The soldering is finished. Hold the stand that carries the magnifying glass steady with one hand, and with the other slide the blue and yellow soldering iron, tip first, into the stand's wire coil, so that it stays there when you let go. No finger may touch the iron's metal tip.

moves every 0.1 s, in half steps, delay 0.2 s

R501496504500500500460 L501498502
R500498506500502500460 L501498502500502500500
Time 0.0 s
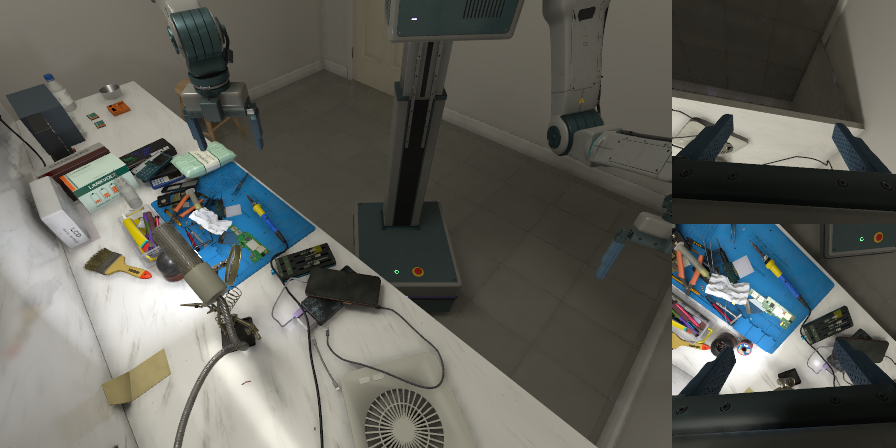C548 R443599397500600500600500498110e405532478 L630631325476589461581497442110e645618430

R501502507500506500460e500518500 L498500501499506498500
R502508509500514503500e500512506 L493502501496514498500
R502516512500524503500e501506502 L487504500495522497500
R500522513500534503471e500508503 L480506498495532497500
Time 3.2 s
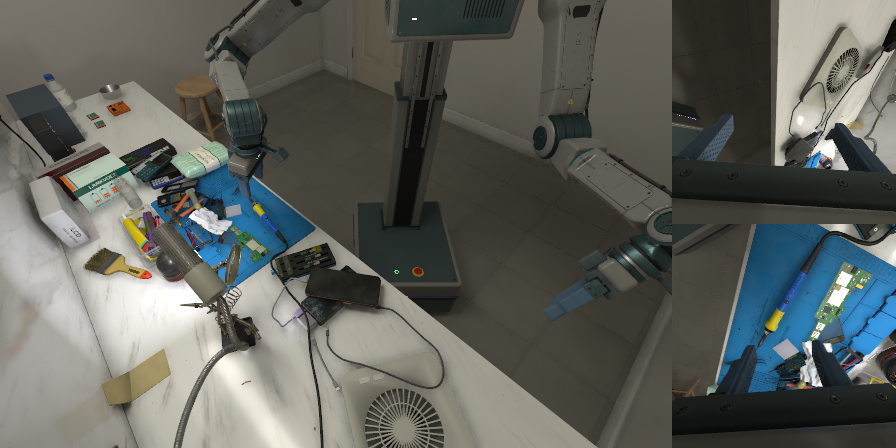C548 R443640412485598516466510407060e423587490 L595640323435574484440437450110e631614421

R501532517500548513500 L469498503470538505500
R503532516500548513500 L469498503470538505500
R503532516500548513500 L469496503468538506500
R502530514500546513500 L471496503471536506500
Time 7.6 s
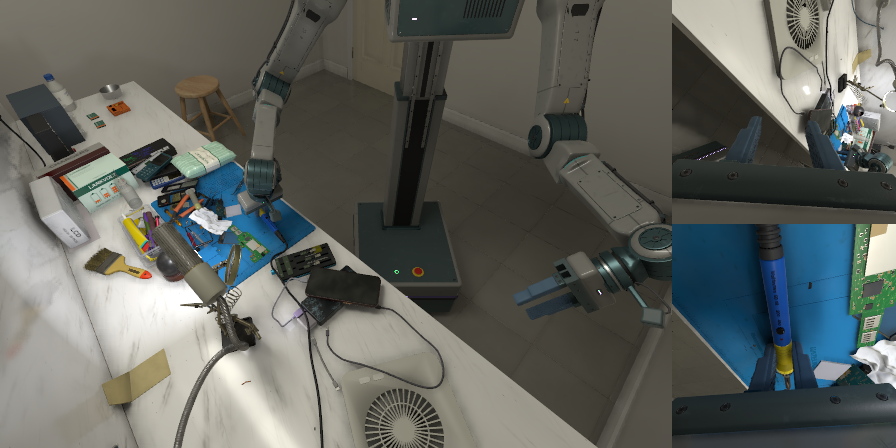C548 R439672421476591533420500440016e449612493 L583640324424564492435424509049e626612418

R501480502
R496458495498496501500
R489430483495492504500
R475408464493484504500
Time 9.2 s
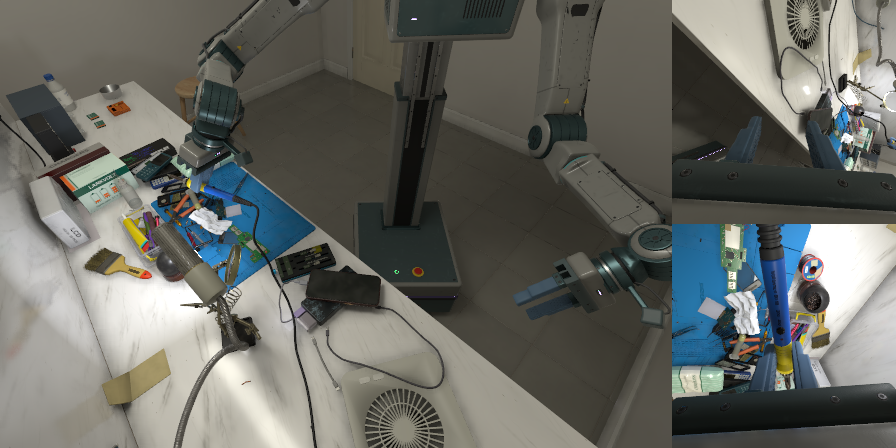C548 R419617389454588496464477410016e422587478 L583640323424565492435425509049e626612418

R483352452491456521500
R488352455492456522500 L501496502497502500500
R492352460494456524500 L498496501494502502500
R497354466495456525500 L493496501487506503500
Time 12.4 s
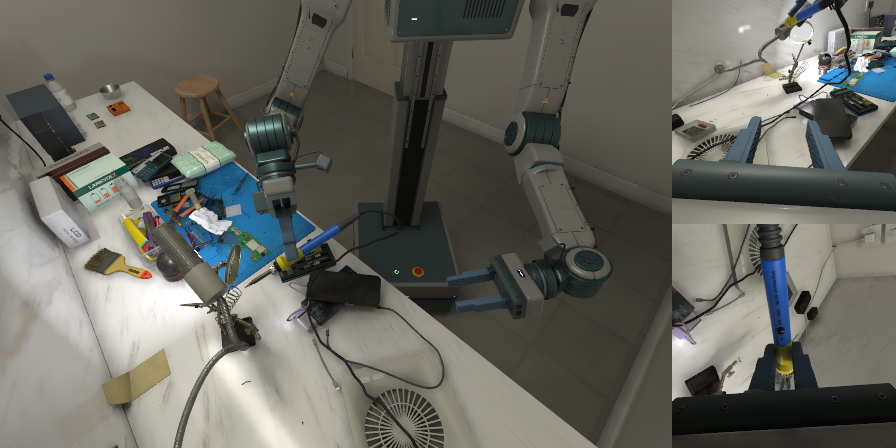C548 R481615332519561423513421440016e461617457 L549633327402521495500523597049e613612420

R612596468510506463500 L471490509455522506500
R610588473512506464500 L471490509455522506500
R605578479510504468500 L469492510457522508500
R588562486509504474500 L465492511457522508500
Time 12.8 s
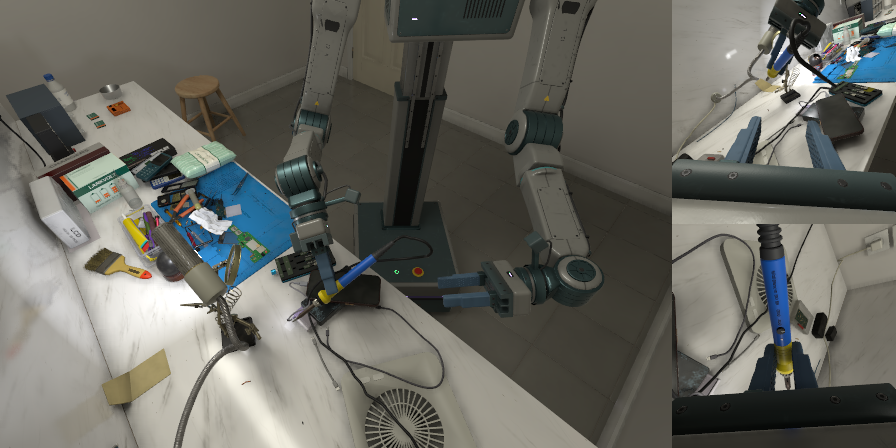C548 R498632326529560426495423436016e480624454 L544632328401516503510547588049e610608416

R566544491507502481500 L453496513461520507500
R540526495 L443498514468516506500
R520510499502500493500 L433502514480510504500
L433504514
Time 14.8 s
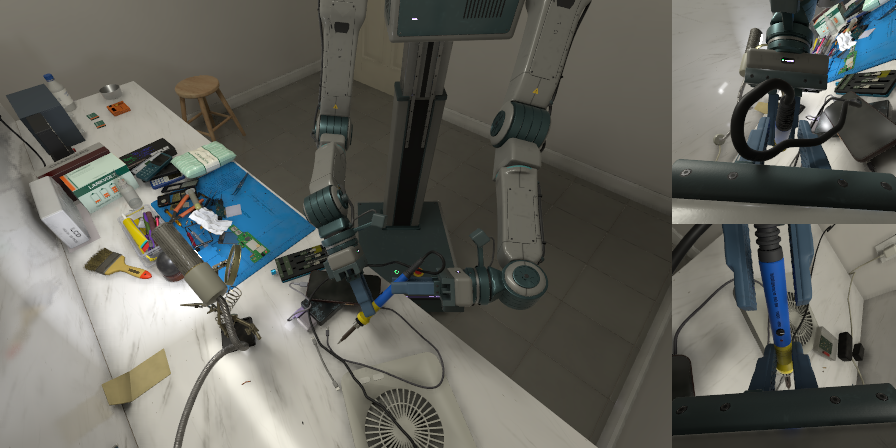C548 R514643323538559429481429432016e495626452 L523632332401514510517571568015e599601412

hold
hold
hold
hold
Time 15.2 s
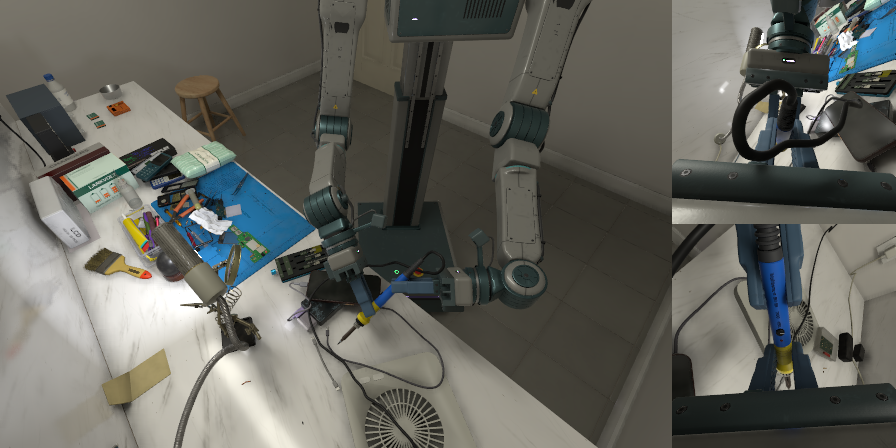C548 R514643323538559429482429432016e495626452 L523633332401514509517571568015e599602412

R500496500500504500540
R500496500500504500540
R500496500500504500540
R502496499500502500540
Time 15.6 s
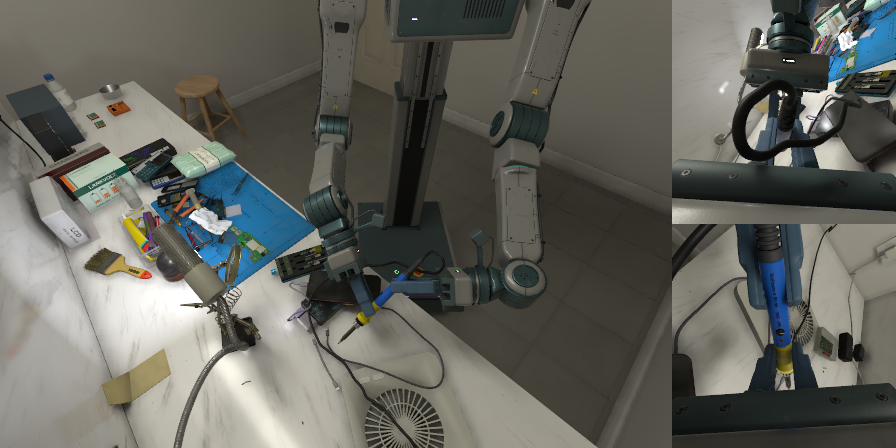C548 R514643323538559429482429432016e495626452 L523633332401514510517571568015e599602412

R502496499500502500540
R501498502500502500540
R501498502500502500540
R503498503500502500537
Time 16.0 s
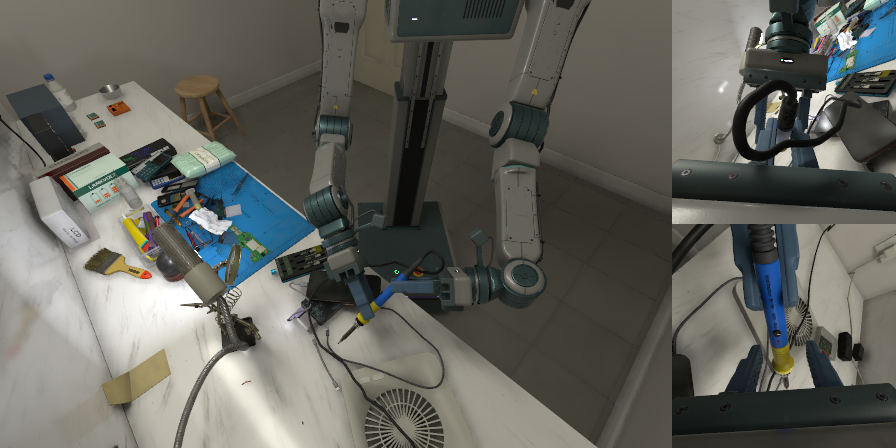C548 R514643323538559428481429432056e495626452 L523633332401514509517571568015e599602413

hold
hold
hold
hold
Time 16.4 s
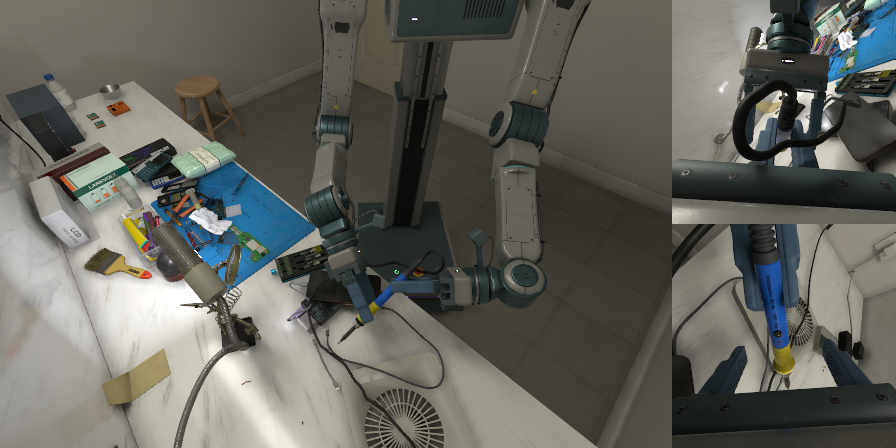C548 R514643323537559428481429432093e496627452 L523633332401514509517571568015e599602413

R498492507
R493486514
R483476530
R470462551499502498500
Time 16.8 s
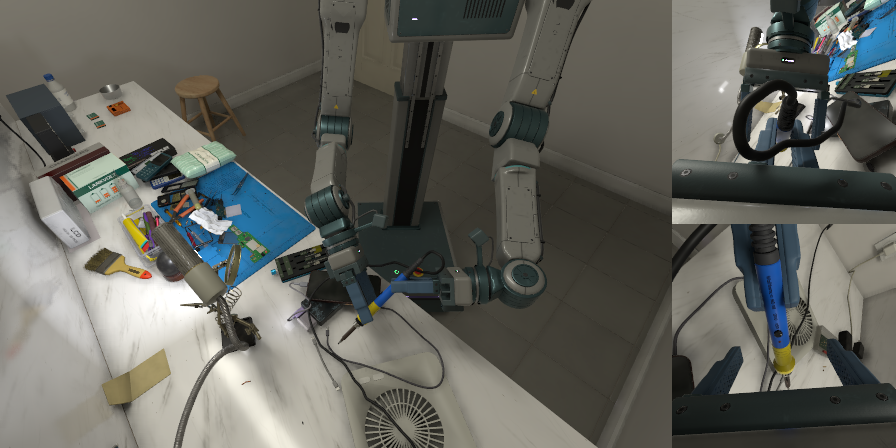C548 R514643323537559428481429432093e496627452 L523633332401514509517571568015e599602413

R453456574502506493500
R431456589503510485500
R415462598505516478500
R403470600507520474500
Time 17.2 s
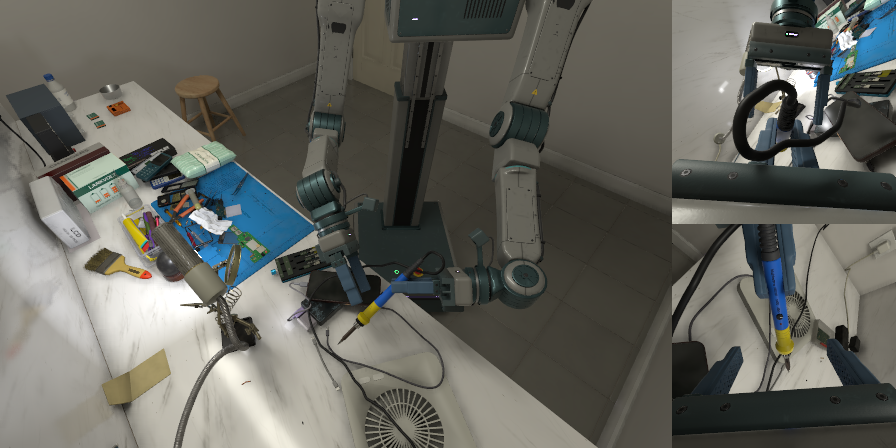C548 R506637333537558427477430432093e486627461 L523633332401514509517571568015e599602413

R398476599507524471500 L501496502
R392482596507526468500
R390488590506526466500
R387494583507528465500
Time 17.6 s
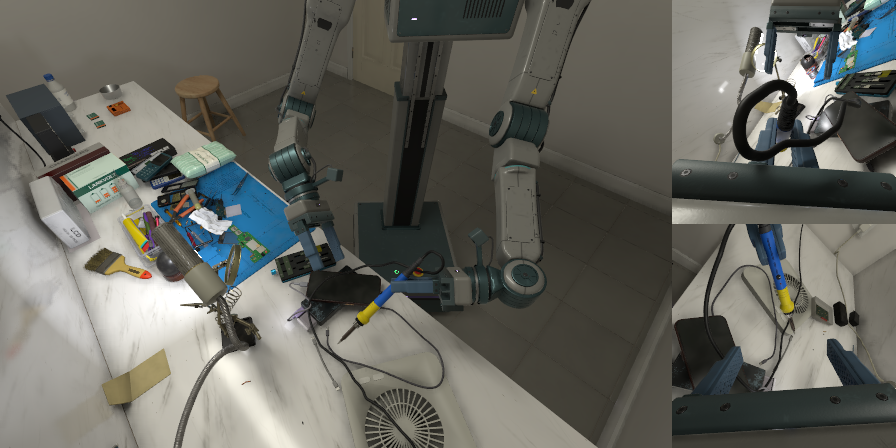C548 R492633347536556425460437434093e468623474 L523633332401514509517571568015e599602413

R386504570507530462500
R388514553509530461500
R392526531509532461500
R397538511507532462500
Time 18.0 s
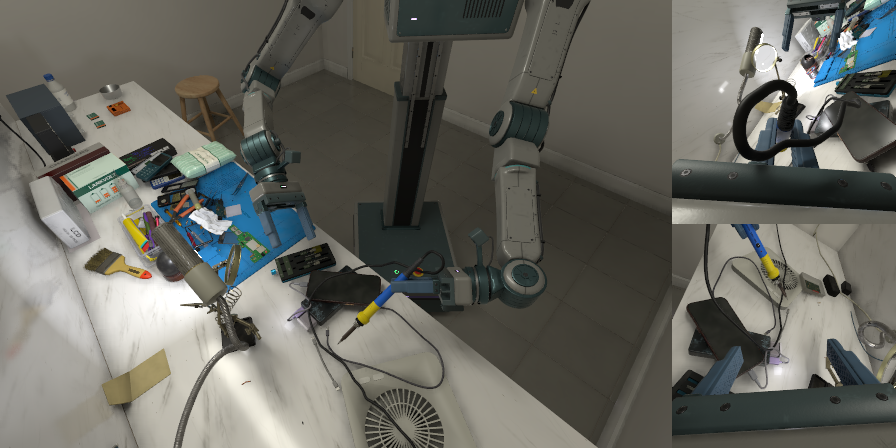C548 R473633360535552422439450439093e442607491 L523633332401514509517571568015e599602412

R403552490507532462500
R406564472507532462500
R412574454509532464500
R416582440509530464500
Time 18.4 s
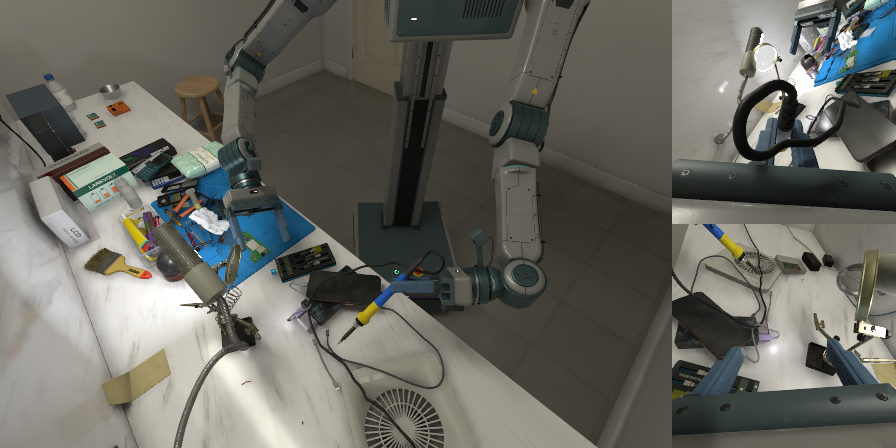C548 R457640361532548419420468449093e432597496 L523633332401514509517571568015e599602412

R425584433507528465500
R435580432507526468500
R449566443507522474500
R465546459506516482500
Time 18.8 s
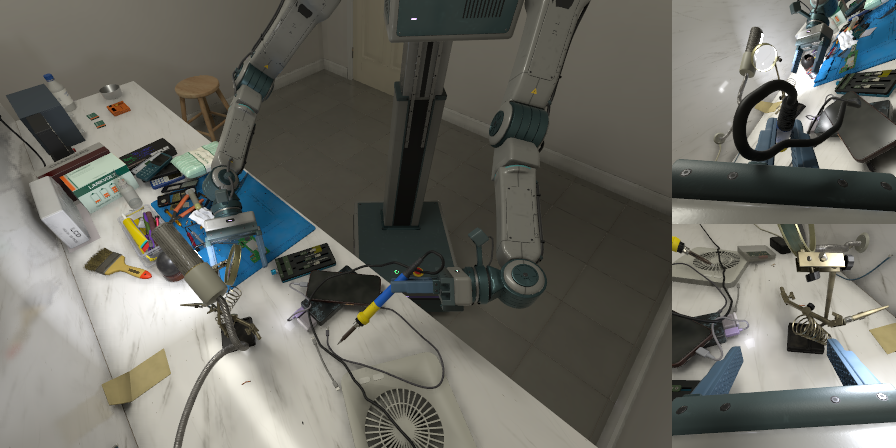C548 R443653352528546416408488463093e439605487 L523633332401514509517571568015e599602412

R481528474502510490500
hold
hold
hold
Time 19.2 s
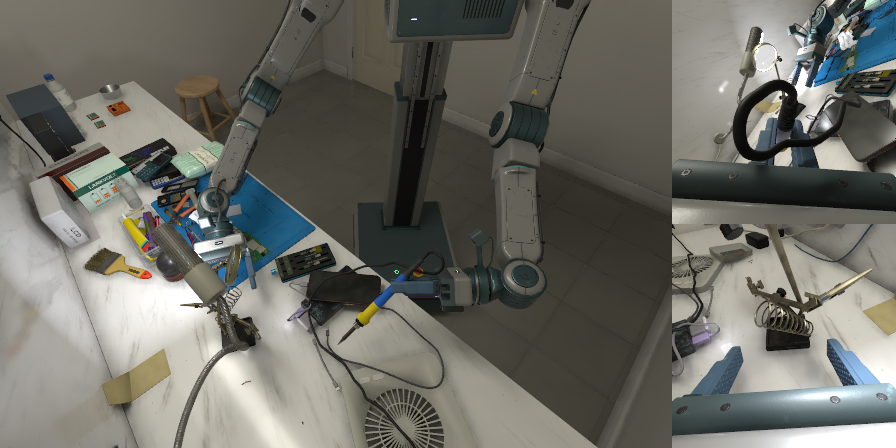C548 R437662345526545415404499471093e445610476 L523633332401514509517571568015e599602412

hold
R503500497
R504504492
R507512481502500499500
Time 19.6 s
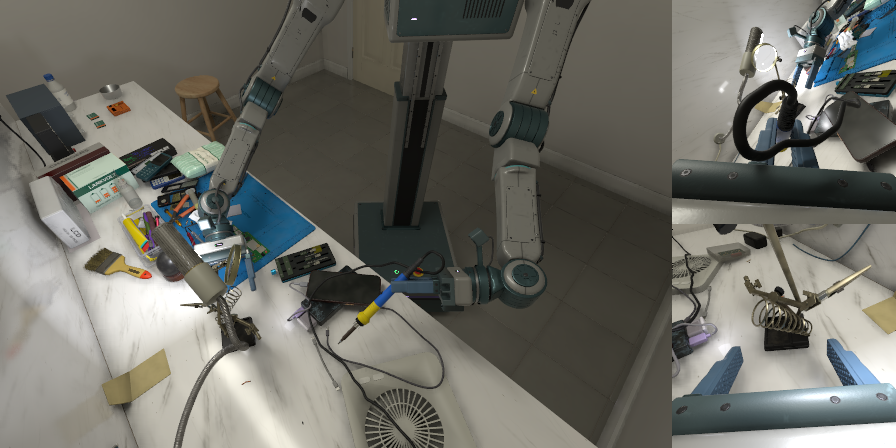C548 R436662344525545414404499471093e445610475 L523633332401514509517571568015e599602412

R510520468502498499500
R514530454
R516534445
R518532443500498500500
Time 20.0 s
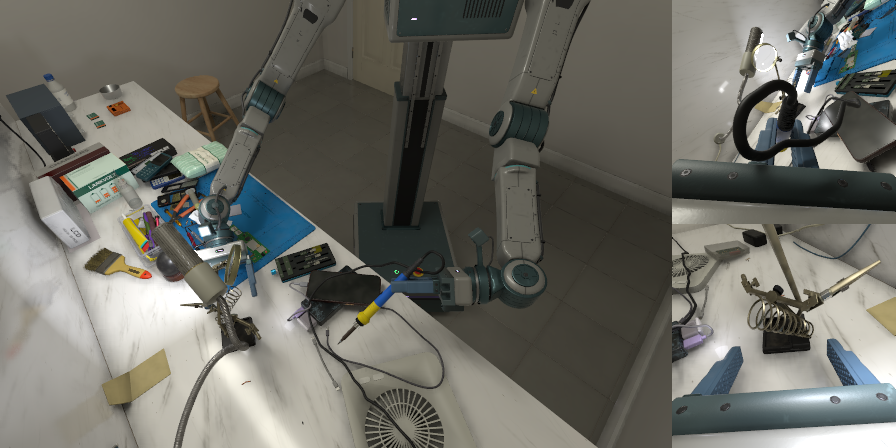C548 R437665341526545415404500471093e447612472 L523633332401514509517571568015e599602412

R517524446
R516514457
R514508467
R510502478
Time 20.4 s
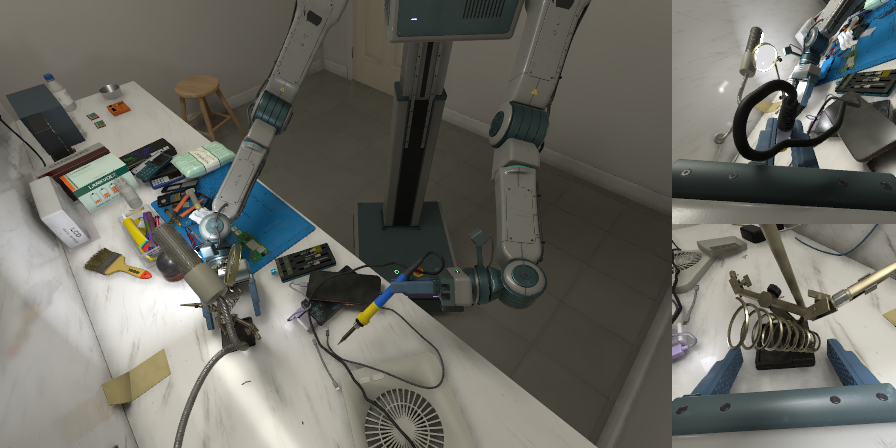C548 R440670331527545415405500470093e454614460 L523633332401514509517571568015e599602412

R505500488
R502498493
hold
R503496500
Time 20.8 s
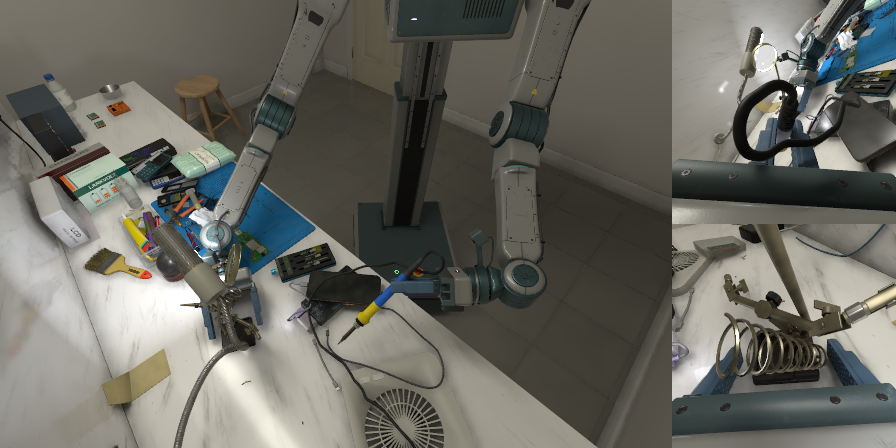C548 R441671328527545415405500470093e457614454 L523633332401514509517571568015e599602413

hold
hold
hold
R503498500501500502460
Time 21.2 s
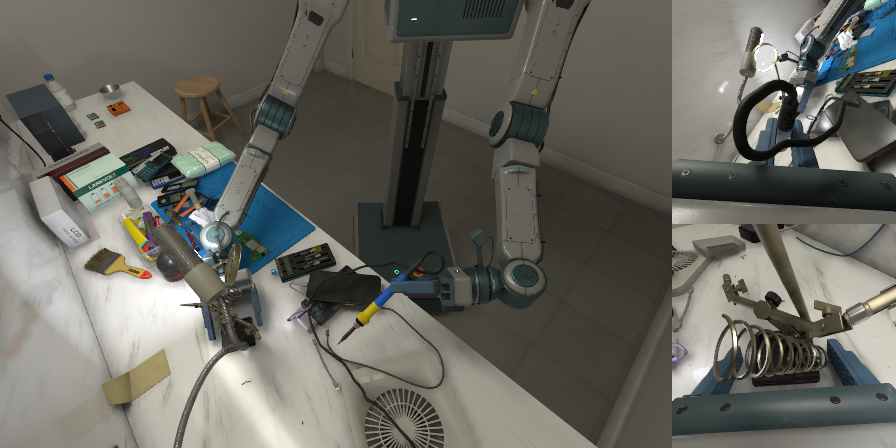C548 R441672327527545415405500470093e457614453 L523633332401514509517571568015e599602413

R504500499501500502460
R504500499500500500460
hold
R503496500500500500460
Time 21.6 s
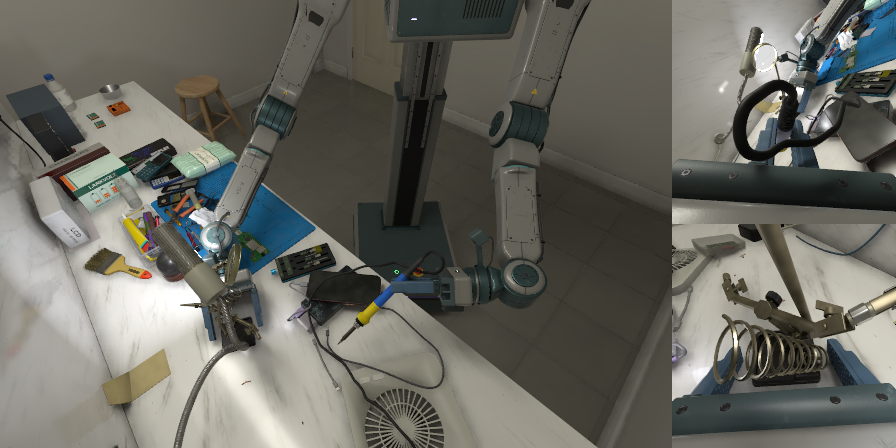C548 R441672327527546415405500470093e457614453 L523633332401514509517571568015e599602413

R501496502500500500490
R501496502501500502490
R501496502500500500490
R501496502501500502490
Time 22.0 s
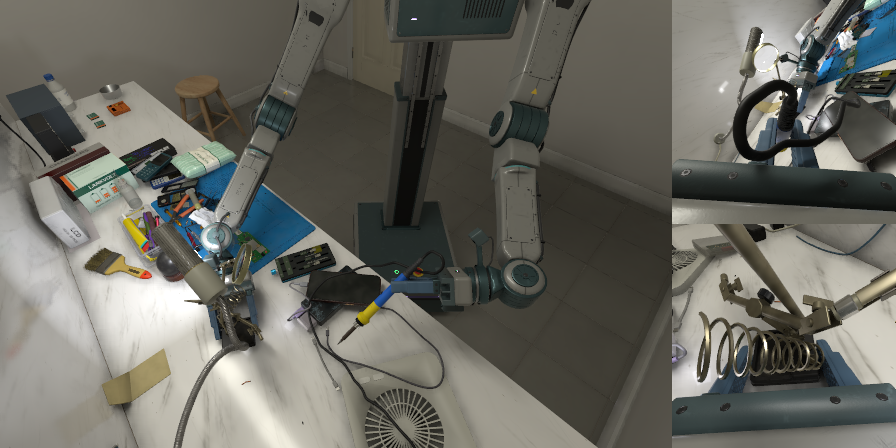C548 R441672327527546415405501470070e457614453 L523633332401514509517571568015e599602413

L504496502
R503494500502498499500 L507494499
R506492500502498496500 L513492494
R520478499502496490500 L525488487501500502500
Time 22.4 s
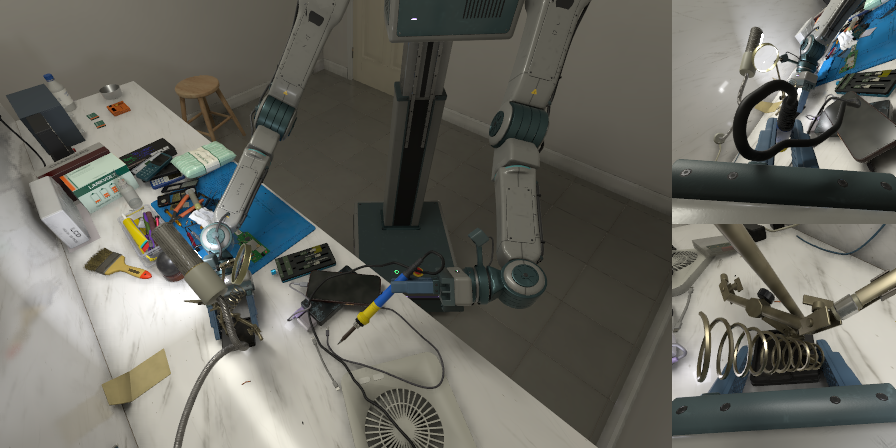C548 R441672327527546415405501470070e457614453 L523633332401514509517571568015e599602413

R537462497501496489500 L536484478
R560440497498496491500 L551478470501498504500
R576428497 L560470465502498506500
R590434492498502494500 L567464462501498507500
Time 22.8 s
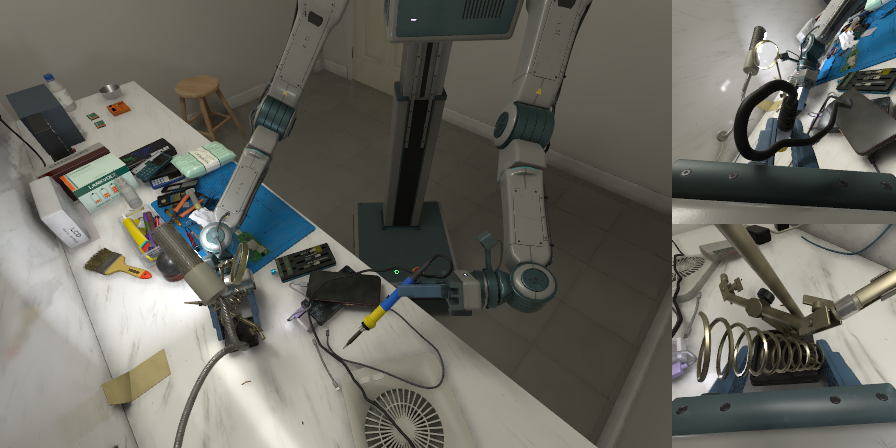C548 R446669326531545417406506468070e457614454 L527631328401514509516571569015e602600409

R598448486501508489500 L567458467502498509500
R604466478507512484500 L555448485503498510500
R606476471510514484500 L541442508505498512500
R605472469508512494500 L515440537505498512500
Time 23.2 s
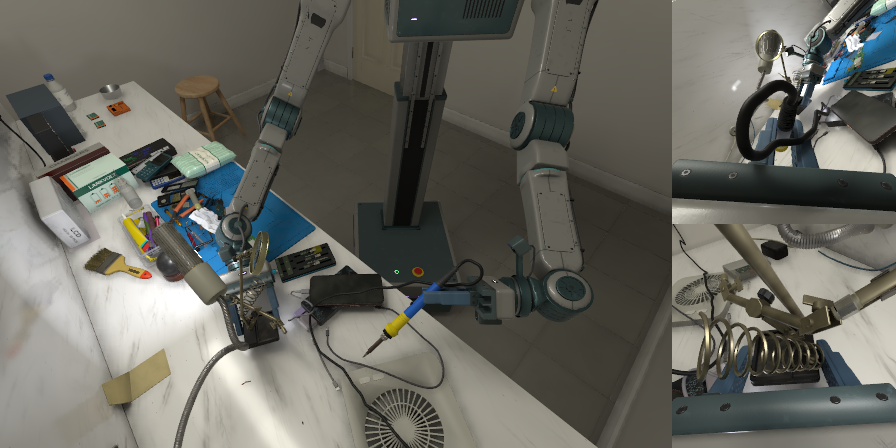C548 R458661324531545416405510470070e460617457 L536627323401510508513571570015e606598405

R602464469504508505500 L494446555503498510500
R597462463499506517500 L479456562502498509500
R589468454495504525500 L475466557502498509500
R579488436492504528500 L479476544
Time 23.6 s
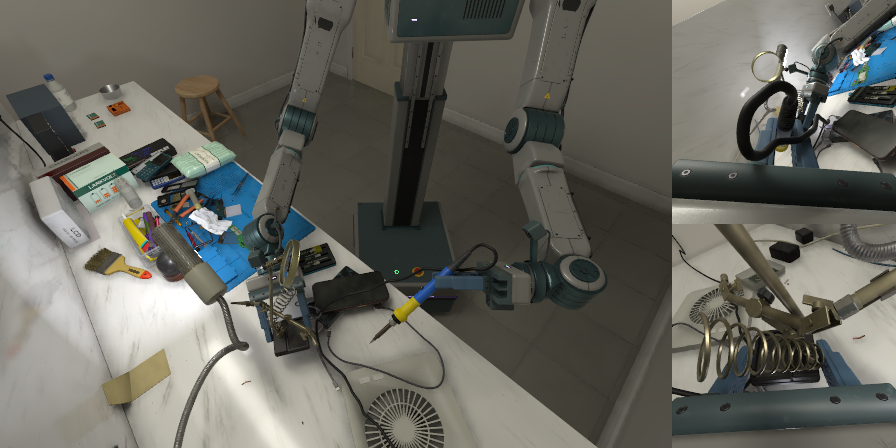C548 R475658319527548416404514476070e471621455 L539618327400505507508569572015e607604412

R569502424490504529500 L488486529
R561512423489504527500 L494490515
R551512431491504526500 L498494510
R540508451491504521500
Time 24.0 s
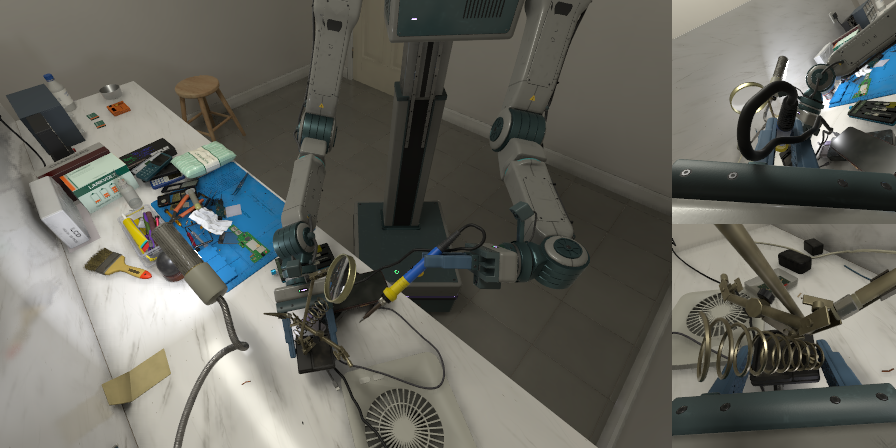C548 R488657307517548414402496479070e488623444 L535615334400502506505569572015e603610421

R527502467
R514498486495502507500
hold
L503496503
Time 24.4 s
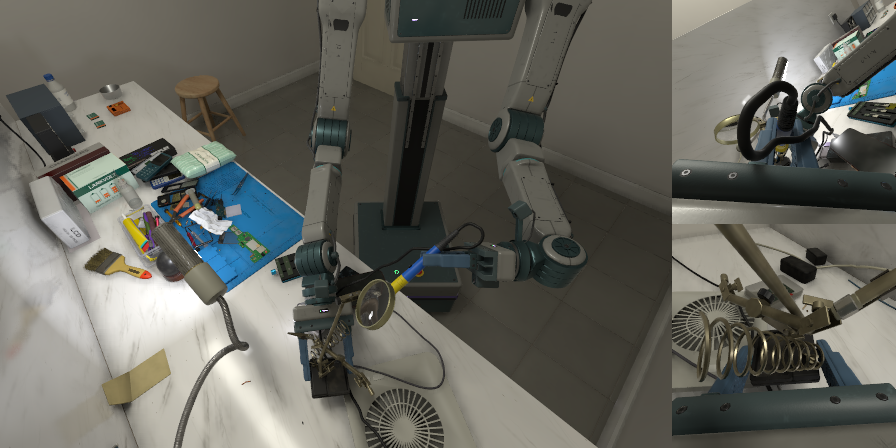C548 R493659299511546412403486481070e494621439 L535615334400502506505569572015e603610421

R503494503500500500500
hold
hold
hold
